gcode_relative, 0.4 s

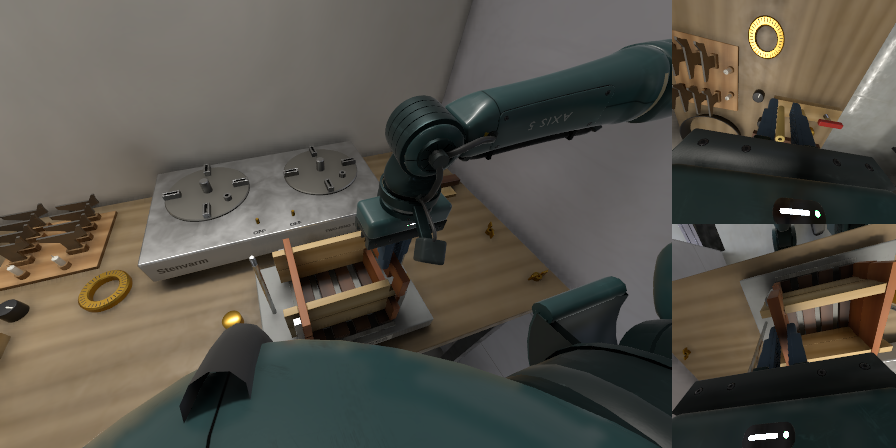R 302 -179 975, 0 0 -100, 0 100 0, 11. L 450 431 1037, 0 0 -100, -100 1 0, 18. Base. Head -18 48. Camera 104 -24 1317, 64 -21 -74, -31 -95 0

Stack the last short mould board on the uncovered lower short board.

T1 G91 G1 X0.9 Y-2.0 Z-8.9 A0.0 B0.0 C0.0 S0.2
